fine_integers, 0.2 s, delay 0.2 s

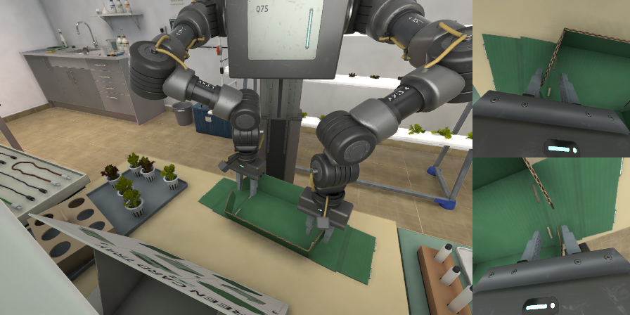R 380 -75 40, 0 0 -100, -42 -91 0, 40. L 520 135 40, 0 0 -100, -42 -91 0, 33. Base. Camera 926 27 533, -81 -20 -55, -21 98 -4
38018,-7450,3995,30644,-6750,25,4005,52043,13512,4047,-30646,6774,29,3321,0,0,0

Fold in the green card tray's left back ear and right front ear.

38989,-12211,5967,30824,-5893,48,5,48757,12350,4574,-30829,5886,20,2004,-1,0,2
